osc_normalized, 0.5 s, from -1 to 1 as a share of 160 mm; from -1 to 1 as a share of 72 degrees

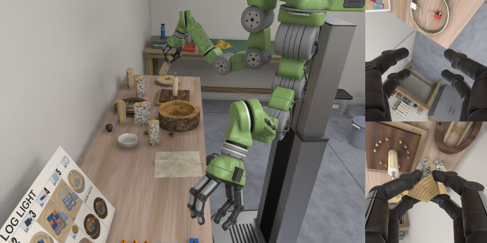R 449 -513 288, 33 -27 -90, 93 27 26, 10, tips 20 -12 145, 18 14 145, -18 9 144, -18 -11 144. L 407 620 252, 36 46 -81, -87 -14 -47, 51, tips 18 33 147, 18 -33 147, -18 -33 147, -18 33 147. Base. Camera 530 1109 779, -9 -87 -48, -100 9 3

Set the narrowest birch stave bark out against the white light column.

[-0.454, -0.288, -0.227, 0.202, 0.198, -0.115, 1.00, 0.000, 0.000, 0.000, 0.000, 0.000, 0.000, 0.000, 0.000, 0.000, 0.000, 0.000, 0.000, -0.001, -0.002, 0.002, 0.000, 0.000, 0.000, 0.19, 0.000, 0.000, 0.000, 0.000, 0.000, 0.000, 0.000, 0.000, 0.000, 0.000, 0.000, 0.000, 0.000, 0.000, 0.000]
